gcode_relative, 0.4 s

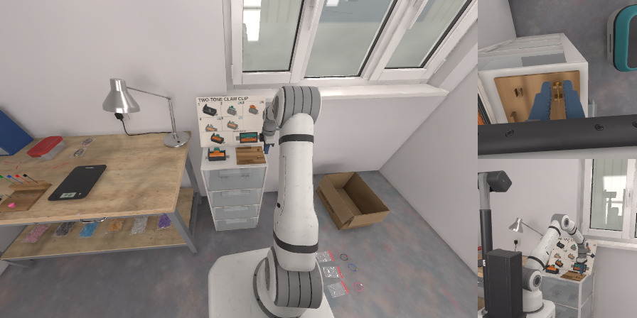R 652 -123 947, -1 0 -100, -100 9 1, 16. Camera 4 137 1551, 70 -11 -70, -16 -99 0

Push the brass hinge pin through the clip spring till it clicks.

G91 G1 X1.6 Y-0.4 Z-27.4
